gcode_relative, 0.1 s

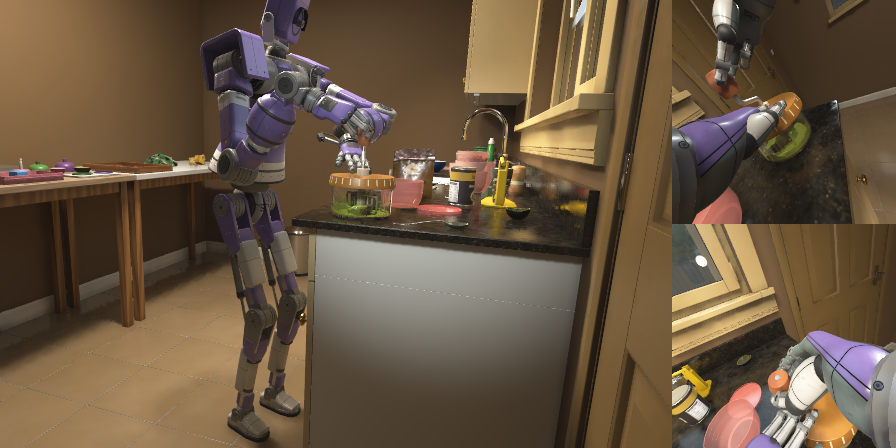R 476 -196 1113, 37 67 -64, 88 -47 1, 26, tips 15 25 124, 23 65 125, 6 66 125, -10 43 56. L 413 -157 970, 13 -25 -96, -66 70 -27, 30, tips 56 -104 74, 27 -143 97, 5 -154 102, -17 -145 97. Base. Camera 1007 -1224 1099, -50 85 -19, 86 51 4

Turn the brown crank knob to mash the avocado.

T1 G91 G1 X2.3 Y0.6 Z-0.1 A0.0 B0.0 C0.0 S11.0
T2 G91 G1 X0.0 Y0.0 Z0.0 A0.0 B0.0 C0.0 S14.9
